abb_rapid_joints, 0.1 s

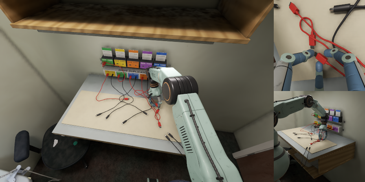R joints -17 66 54 -9 82 -11, 526 137 846, -40 -25 -88, 75 47 -47, 26, tips 0 -22 146, 18 10 147, -18 10 147. Torso joints 306. Base. Head 8 50. Camera 45 220 1555, 64 9 -76, 14 -99 0
MoveAbsJ [-17.3,66.3,53.9,-8.8,81.9,-11.1], vmax, fine, tool0;
g_MoveTo 26.4;
Set_thumb [0.0,-21.6,146.4];
Set_index [18.4,10.0,146.6];
Set_middle [-18.4,10.3,146.8];
Set_torso [306.2];
Set_base [0.0,0.0,0.0];
Set_head [8.1,49.9];

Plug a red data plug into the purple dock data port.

MoveAbsJ [-17.2,66.7,53.4,-8.7,82.0,-11.0], vmax, fine, tool0;
g_MoveTo 33.8;
Set_thumb [0.0,-21.4,146.4];
Set_index [21.5,19.9,148.6];
Set_middle [-21.1,11.0,148.2];
Set_base [0.0,-0.1,0.0];
